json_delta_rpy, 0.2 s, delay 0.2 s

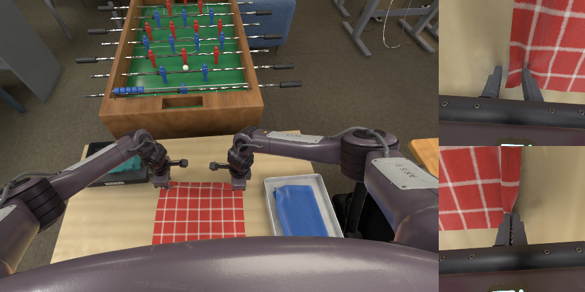R 425 -94 27, -3 0 -100, 100 -6 -3, 2. L 460 179 15, -3 0 -100, -100 6 3, 30. Base. Camera 125 -5 815, 52 -4 -85, -7 -100 0

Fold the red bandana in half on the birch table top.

{"right": {"position": {"x": -0.4, "y": 0.2, "z": -0.3}, "grip": 0.00}, "left": {"position": {"x": -1.7, "y": -0.3, "z": -0.2}, "grip": 0.22}}
